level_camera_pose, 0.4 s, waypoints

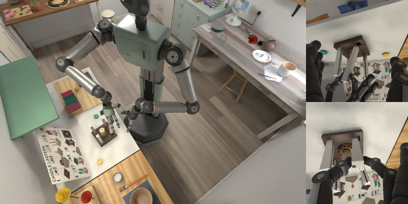R -285 1128 540, -3 96 -29, 65 -20 -73, 13, tips 0 -15 144, 23 85 142, 0 16 146, -23 89 140. L -162 1136 544, -48 86 -15, 24 -4 -97, 126, tips 0 76 145, 23 -74 147, 0 -74 147, -23 -74 147. Base. Camera 2105, 3 84 53, 100 -3 0
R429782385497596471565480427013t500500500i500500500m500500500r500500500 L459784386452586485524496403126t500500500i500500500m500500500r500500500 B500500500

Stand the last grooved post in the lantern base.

R429783383497596471566480428000t500524488m500464479
